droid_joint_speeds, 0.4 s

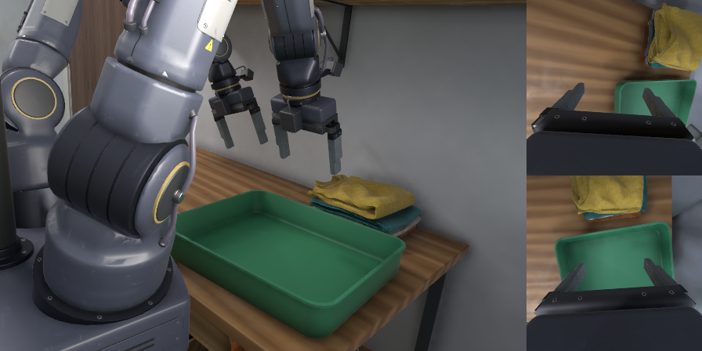R joints -32 20 -11 112 -32 39 37, 461 -109 196, 34 3 -94, 8 -100 0, 108. L joints 9 28 17 100 -20 39 23, 526 153 166, 27 -28 -92, 8 -95 31, 109. Torso joints 507. Base. Camera -114 -596 392, 66 69 -30, 74 -67 8

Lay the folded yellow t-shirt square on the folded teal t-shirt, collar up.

[-0.01, -0.02, 0.00, 0.02, -0.01, 0.00, 0.01, 0.02, 0.01, -0.02, 0.00, 0.03, 0.01, -0.01, -0.01, 0.01, 0.000, 0.000, 0.000, 0.000]
